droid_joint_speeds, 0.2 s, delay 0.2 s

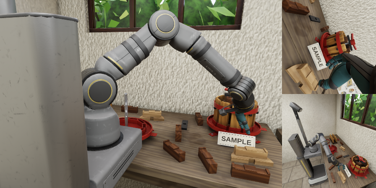R joints 44 44 -24 91 83 39 -136, 383 -447 130, 4 -39 -92, 99 12 -1, 43, tips 13 12 104, 20 67 106, 5 67 106. Torso joints 581. Base. Camera -389 -309 444, 90 34 -26, 36 -93 0

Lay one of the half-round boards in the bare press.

[0.05, 0.13, 0.05, -0.08, 0.08, -0.02, -0.09, 0.47, 0.000, 0.000, 0.000, 0.000, 0.000, 0.000, 0.000, 0.000, 0.000, 0.000, 0.000, 0.000, 0.00]
